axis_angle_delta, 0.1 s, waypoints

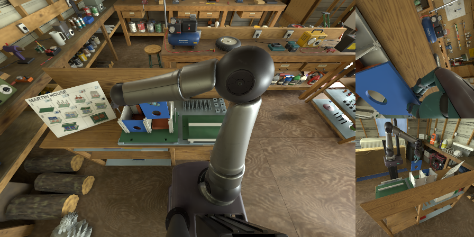R 427 259 338, 6 -48 -87, 100 5 4, 0, tips 15 38 124, 23 54 125, 9 53 125, -9 41 58, -19 36 59. Base. Head 0 56. Camera 13 156 808, 56 0 -83, 0 -100 0

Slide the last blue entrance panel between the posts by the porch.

position: -0.4 0.6 -0.8; rotation: -0.01 -0.14 -0.99 1.0; gripper: 0.0; thumb: 0.3 2.6 -1.3; index: -0.3 -1.3 -0.6; middle: -0.4 -1.3 -0.7; ring: 0.0 -0.1 0.0; little: 0.1 0.0 0.0
base: 0.0 0.0 0.0
head: -0.4 0.1
